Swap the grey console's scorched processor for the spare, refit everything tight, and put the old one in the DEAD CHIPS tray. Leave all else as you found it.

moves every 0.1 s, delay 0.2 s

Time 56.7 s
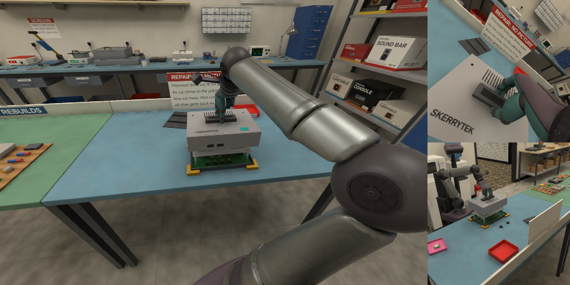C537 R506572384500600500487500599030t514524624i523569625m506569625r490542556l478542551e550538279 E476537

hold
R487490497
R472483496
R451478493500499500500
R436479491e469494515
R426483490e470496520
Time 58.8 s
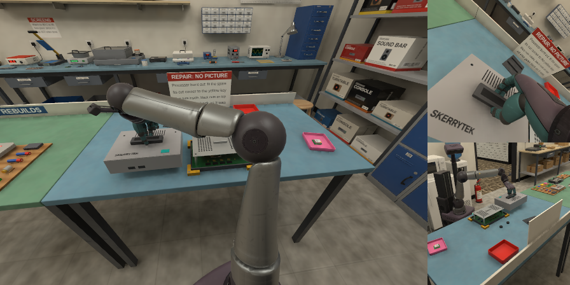C537 R433595374500600500486500599030t514524624i523569625m506569625r490543556l478542551e521543311 E476537

hold
hold
R501500500
hold
hold
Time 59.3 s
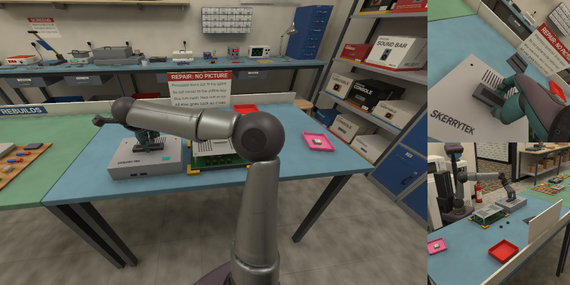C537 R433600374499600500486500599030t514524624i523569625m506569625r490543556l478542551e521544311 E476537

hold
hold
R502499500
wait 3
Rt502528491i499485496m500486495
Rt500510498i500495499m500495499
R501498500t500499500i500501500m500501500
Rt500497500i500503500m500503500
Rt500496500i499505500m500505500
R502496499t501490500i500512500m500511500r500498503l500499504
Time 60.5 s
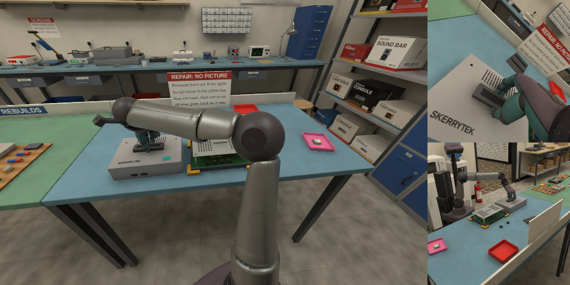C537 R433600375499600500486500599034t514521624i523570625m506571626r490543556l478542551e521544311 E476537

R505485500t501492500i500508500m500508500r500499503l500499503
R512473500t501506500i501495500m501495500r500498509l501498508
R531470503t501507500i501488500m501489500
R553476505t500505500i501495500m500495500r500499506e530487469
R570485508t501512498i500497499m500496498r500500501l500500501e537485459
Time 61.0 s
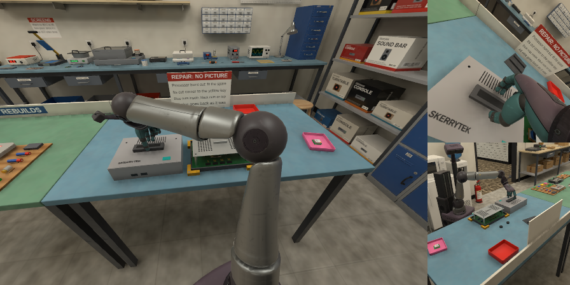C537 R436594375499600500486500599038t515520624i524572626m507572626r490541564l479539558e523542309 E476537

R578492508t500503500i500497500m500497500r500500501l500500501e536485452
R580496508t500503500i500496500e530487448
R581498508500501499500t500503500i500497500m500498500e518487444
R581500508t501520494i499490497m499490496r500500498l500500498e497487437
R582501509t500504499i500497499m500497499r500500499l500500499e471487434
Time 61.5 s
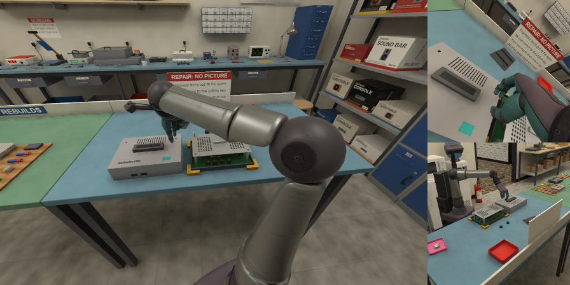C537 R464590378499600500486500599027t515526624i524567625m506568625r490541566l479539560e536537291 E476537

R581502509t499496502i500502501m500502501r500499500e452490440
R581501510r500500501l500500501e451495456
R575500509e464499475
R567500508t500498500
R547501505
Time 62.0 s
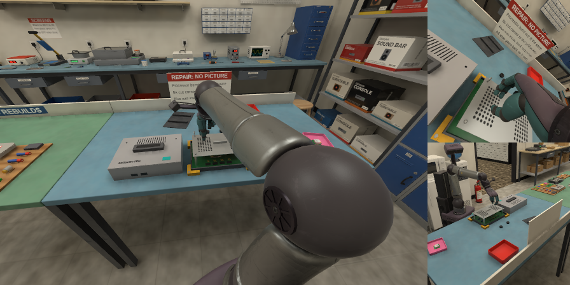C537 R495591383500600499487501599025t515527625i524567626m506567625r490540566l478539559e523533270 E476537

hold
hold
hold
hold
hold
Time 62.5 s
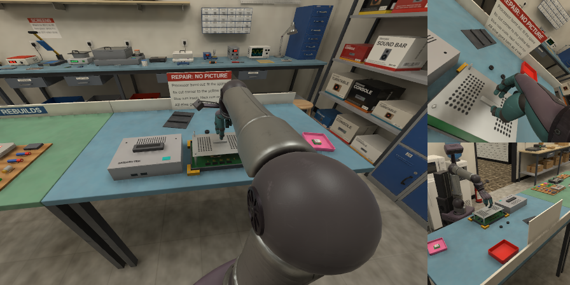C537 R506591384500600500487500599025t515527624i524567626m506567625r490540566l478539559e521533269 E476537

hold
R500499499
R500500499
R500507499
R500515499
R500519499
R500518499t500505500i500494500m500495500
R501514499
R501510499t500505500i500494500m500495500
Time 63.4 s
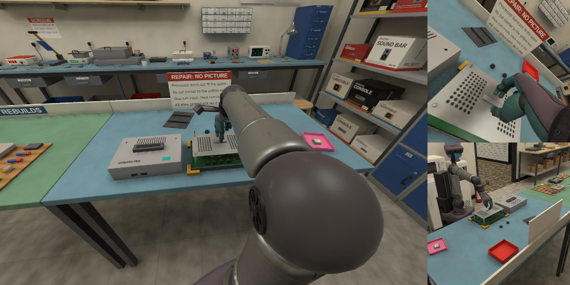C537 R506596384500600500487500599021t515529624i524564626m506565625r490540566l478539559e522533270 E476537

Rt500504500i500494500m500495500
Rt500504500i500494500m500495500
Rt500504500i500498499m500495500
Rt500501500i500497499m500499500
Rt501507498i499494498m500497498r500500499l501500499
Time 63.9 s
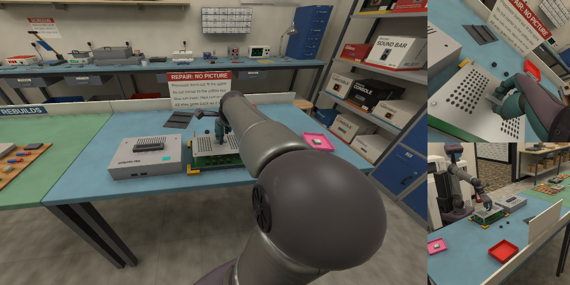C537 R506598384500600500487500599011t515533625i524559626m506559626r490540566l478539559e523533270 E476537

Rt502513496i498491498m500494497r500500497l501500497
Rt502518493i498489496m499492496
Rt502517494r500500497
Rt502517494i498489496m499492497r500500497l501500498
Rl501500498
Rr500500497l500500498
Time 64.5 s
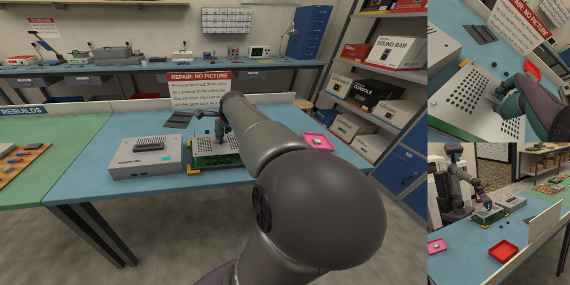C537 R506598384500600500487500599009t515534624i524558626m506558625r491540561l480539555e522533270 E476537

R501499500r500500497l500500498
R501495500
R501490499r499501497l500501498
R500485499
R500483499
R501482499i498488496m500491496r500501499l500501499
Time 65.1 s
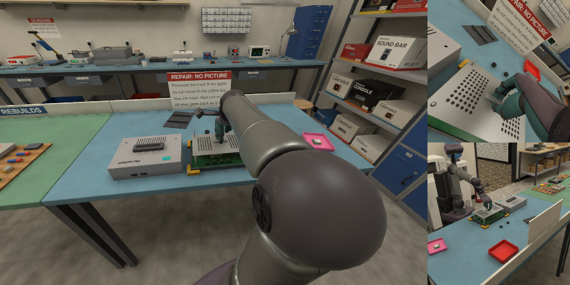C537 R506597384500600500487500599009t515534624i524558626m506559626r490541557l479540552e522533269 E476537

R501482499
R501480499
R501480499r500501499l500501499
R501484499
hold
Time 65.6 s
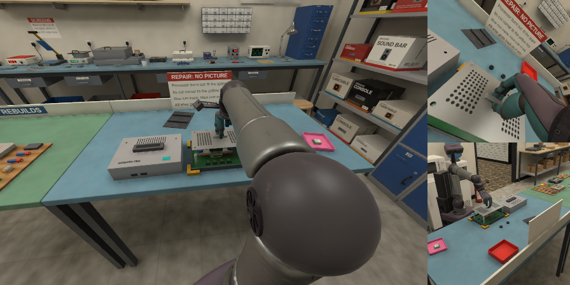C537 R506590384500600500487500599009t515534624i525558626m507558626r490542556l478541551e521533269 E476537

R500495500
hold
hold
hold
hold
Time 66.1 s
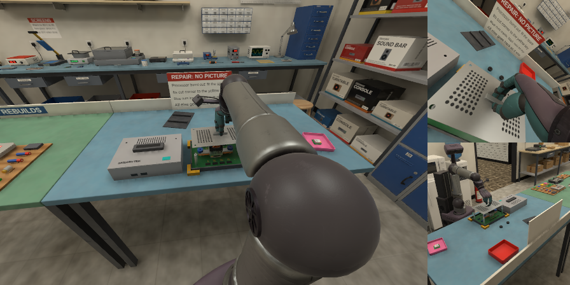C537 R506587384500600500487500599009t515534624i525557626m507558626r490542556l478542551e521533269 E476537

R501499499
R503498499501502500500
R514495501501511500500
R528490503501522500500
R544486505501534500500
R555485506501543499500
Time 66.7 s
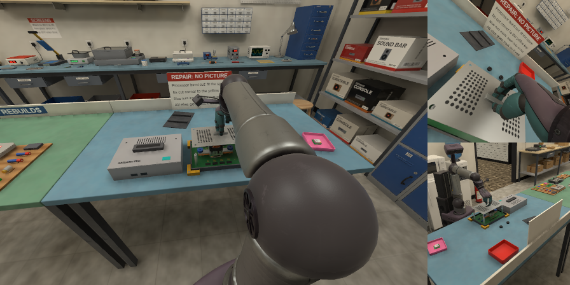C537 R508587384500600500492500600009t515534624i525557626m507558626r490542556l478542551e519533268 E476537

R561486507502548499500
R563488507502550499500e544501521
R565491508503551498500
R565495508502551498500
R564503509502551498500
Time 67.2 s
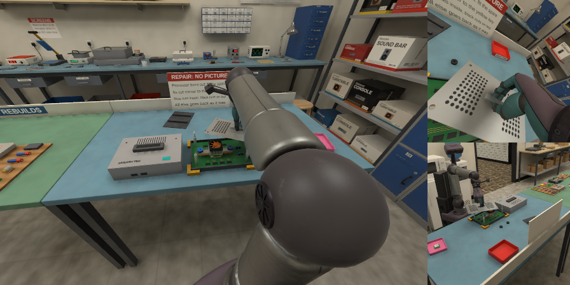C537 R529582387501600501548499588009t515534624i525557626m507558626r490542556l478542551e529534273 E476537

R563512509501551498500
R560526508501549497500e532516550
R555539507500545497500e529518549
R544552505500536497500e524518542
R532559504500526498500e519516534
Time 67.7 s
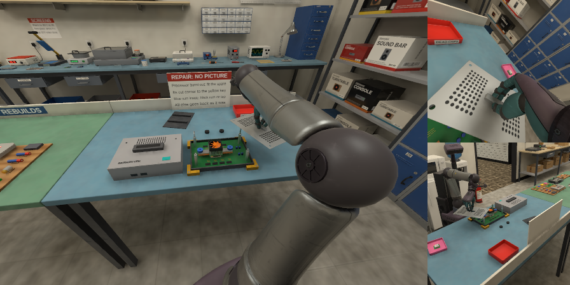C537 R553586390504600502592496539009t515534624i525557626m507558626r490542556l478542551e544538290 E476537

R518558502500515499500e514512524
R509551500e510509516
R503541499
R501531498500501500500
R500522498
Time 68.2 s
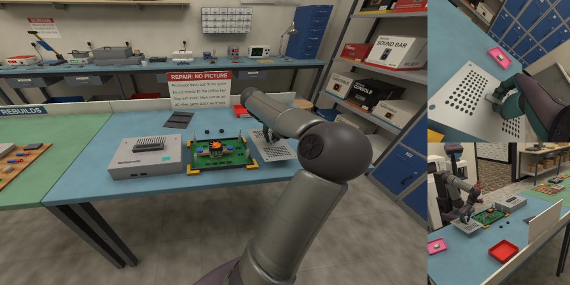C537 R563607392506600500599494511009t515534624i525557626m507558626r490542556l478542551e549543300 E476537

R500516499
R500510499
hold
hold
hold
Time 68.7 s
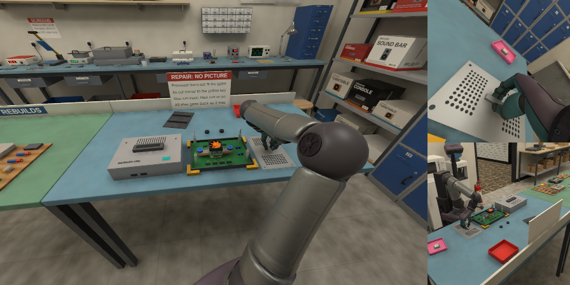C537 R564616392506600500599494510009t515534624i525557626m507558626r490542556l478542551e550544302 E476537

hold
hold
R499499498
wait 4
Rt502509498i498494498m499495498
Rt501500500i500499500m500499500
Rt500498500i500502500m500502500
R500499499t500496500i500504500m500504500
Rt500492499i501512499m500510499r500499502l500499501
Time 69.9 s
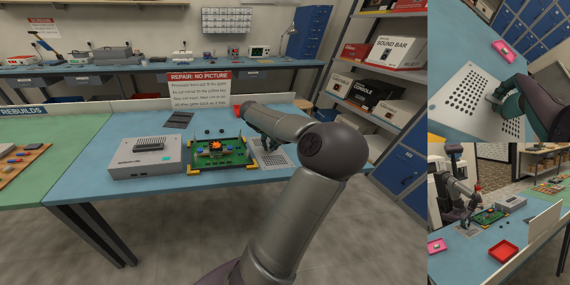C537 R563615391506600500599494510011t515533625i525558626m506559626r490542556l478542551e550544301 E476537

R499496499t500491499i499510499m500508499r500498506l501497503
R494483498500498500500t500495500i499506499r500499505l500499504
R485469497500495500500t500497501i499504500m500504500r500499503l500499503
R466462494500487501500t500497500i500504500m500505500r500500502l501499505e486488480
R446463491500480502500t500498500m500504500r500500502e482486474
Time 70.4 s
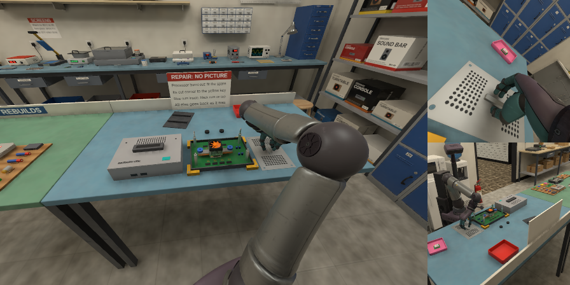C537 R563613391506600500599494511029t515524624i524568625m507568625r490541561l478540554e549543300 E476537

R431469488500475503500r500500502l501500504e480485471
R424473487499472503500r500500502l500500502e478486472
R421478487499471503500r500500502e478488474
R422483488499471503500r500500502e480491479
R432495489499475503500r500500502e485494485
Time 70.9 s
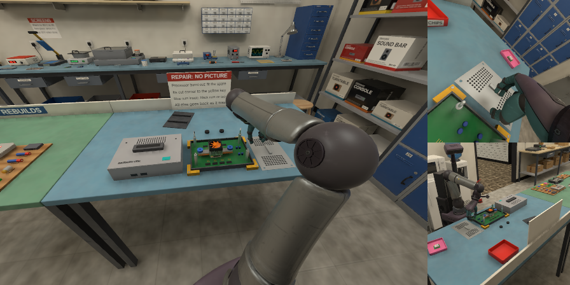C537 R537600388503600501591497542036t515522624i524572625m507572625r490540564l479539559e541538290 E476537

R446505491499480502500e491497492
R466509494
R483507497500493501500
hold
hold
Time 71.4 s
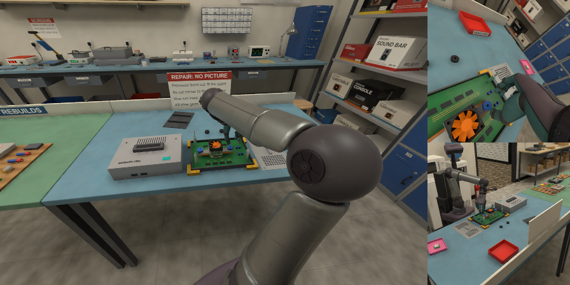C537 R518600384501600500578500563036t515522624i524572625m507572625r490540566l479539559e537536286 E476537

hold
hold
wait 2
R501508499
R501516499
R502520499
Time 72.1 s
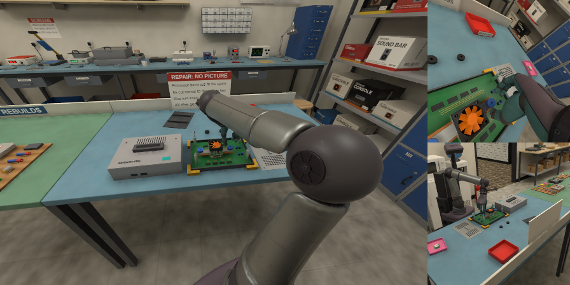C537 R517600384500600500577500564036t515522624i524572625m507572625r490540566l479539559e537536286 E476537

R502519499t500505500i500495500m500495500
R501514499
R501510499i500495500
Rt500504500i500495500m500495500
Ri500495500m500495500
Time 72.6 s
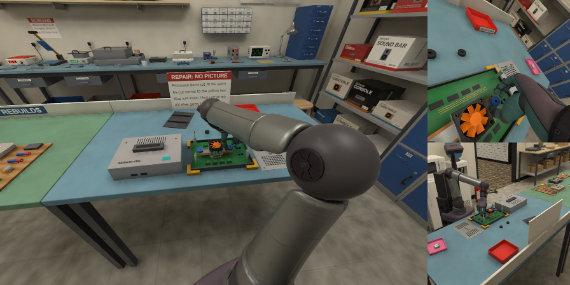C537 R517607384500600500577500564027t515526624i524568625m507568625r490540566l479539559e538536287 E476537

Rt500504500i500495500m500495500
Rt500499500i500495500m500495500
Ri500494500m499500500
Rt501505499i499498499m500498499
Rt501515496i498495498m500495497r500500498l500501498
R500500499t502520494i498492496m500491496r500500497l501500497
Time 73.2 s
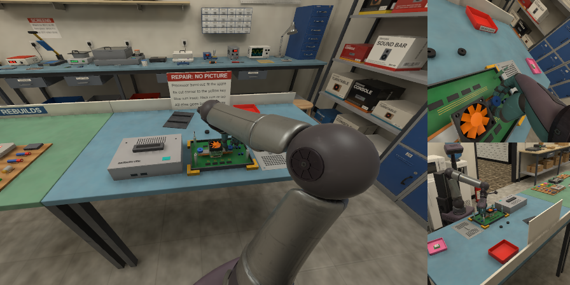C537 R517608384500600500577500564020t515528624i524562626m506563625r490540566l479539559e538536288 E476537

Rt501514496i499492497m499493497l501501497
Rm499492497r500500497l501501497
Rr500500497
Rm500493498l500500498
Rt501514496r500500497l500500498
hold
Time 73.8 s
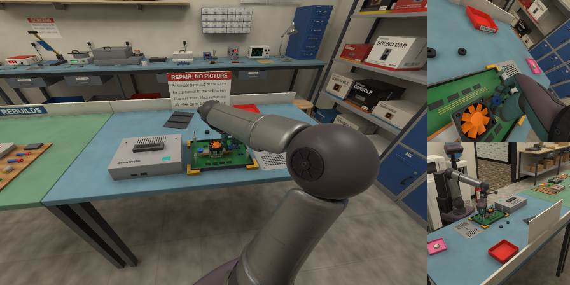C537 R517608384500600500577500564017t515529624i524561625m506562625r490540561l479540555e538536288 E476537

Rt501515496m500492497r500501497l500501498
Ri498492498l500501498
R500500499500498500500t501516496
R500500499500483500500t501517495r499501498
R500500499500465500500l500501499e481491463
R501500498500452500500i499491497r499501499
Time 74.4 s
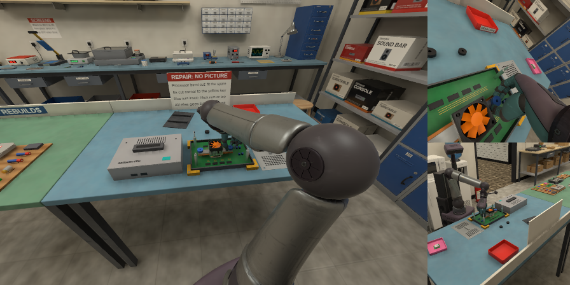C537 R517608384500600500575500567017t515530624i524561625m506563625r490541557l479541552e538536287 E476537

R501500498500448500500t501518494m499491496r500502499
R501500499500448500500t501520493i498489496m499490495
R501501500501448500500t500519494e502500484
R501500500501444500500t500518494m500489496
R501499500502439500500e575515510
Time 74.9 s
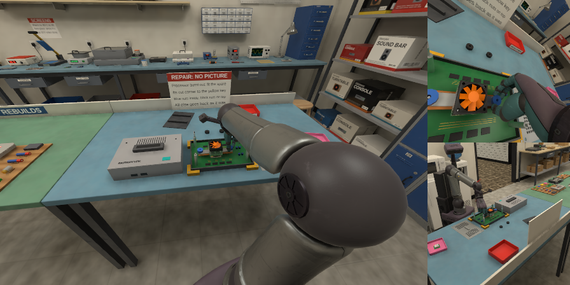C537 R517608384500600498518502598016t515531624i524562625m505563625r490543556l478542551e530534273 E476537

R502499499501433501500e593525522
R501500499501431501500t500515495i499491497m500492497
R501500500501446501500t500506499i499497499m500497499
R501501500500466501500t500499500i500501500m500501500
R501501500500484501500t500497500i500503500m500503500
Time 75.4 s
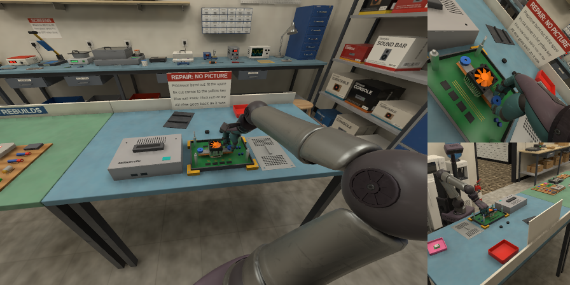C537 R517608384501600500435500576018t515529624i524562625m506563625r490543556l478542551e560543280 E476537

R500501499i500503500m500503500
hold
hold
Ri500502500r500499502l500499501
Rm500501500r500498506l501498505
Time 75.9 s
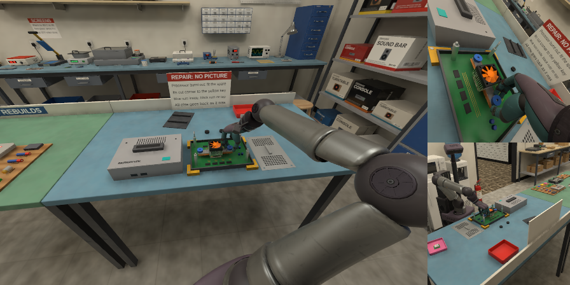C537 R517608384500600500429500570024t515527624i524566625m506566625r490543556l478542551e566546284 E476537

R500499500500502500500r500498504l500498504
R500499499500519500500t500499500r500497504l501498504
R500499499500539500500r500498504l500499504
R499499499500554500500l501499504
R499500499500560499500l500500503
R502500503501553500500r500500502
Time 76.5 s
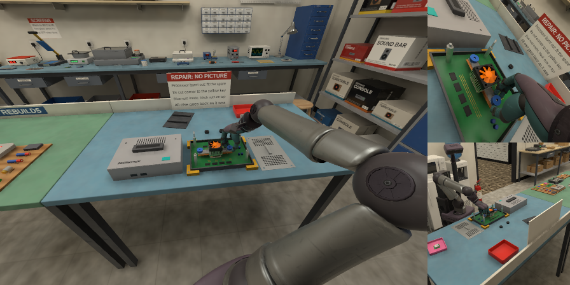C537 R517608384500600499446500584026t515526624i524567625m506567625r490539563l479539557e552539277 E476537

R508499509501536500500
R512498514r500501501
R514498517r500501501
R510499518t500504500
R503500518t500507500
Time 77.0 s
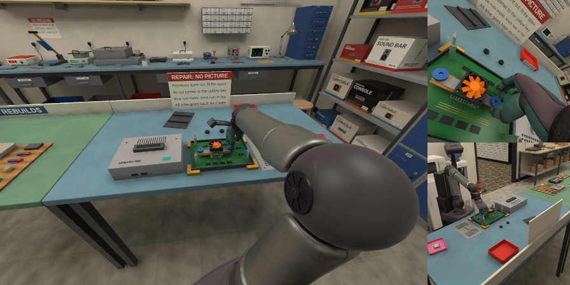C537 R519608387500600500498500600030t515522625i524567625m506567625r490540565l478539559e535534275 E476537

R495500516t501509499
R489500513t503509499
R484500508t504508499
R481500502t505506499
R481500495t506502500
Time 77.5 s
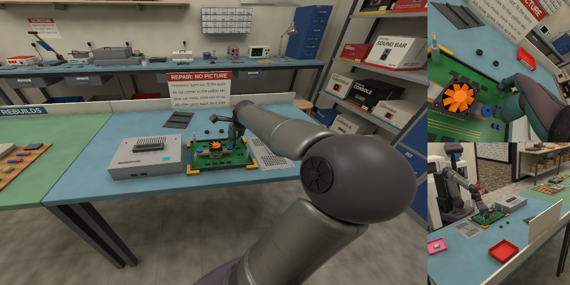C537 R520608393500600500499500600025t511527624i524567625m506567625r490540566l478539559e540536281 E476537

R484501489t506498501
R490501485t505495501
R497500483t502494501e487497483
R505500484t500493501
R511500486t498493502
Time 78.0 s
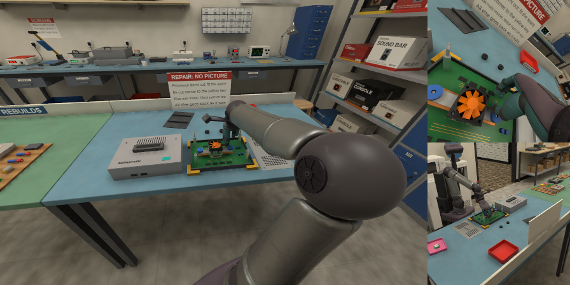C537 R514608391500600500499500600019t519533623i524567625m506567625r490540566l478539559e536535279 E476537

R516501491t497493501
R518501497t495493501
R520500503t492495501
R517500509t490500500
R512499514t490505499
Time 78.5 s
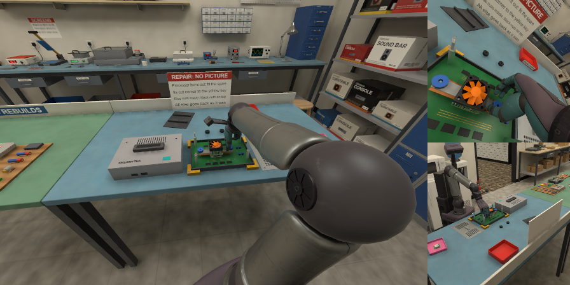C537 R518608387500600500499500600031t522521625i524567625m506567625r490540566l478539559e534534275 E476537

R504499517t493508499
R496500516t497509498
R490500513t501507499
R485500507t503506499
R482500502t505504500
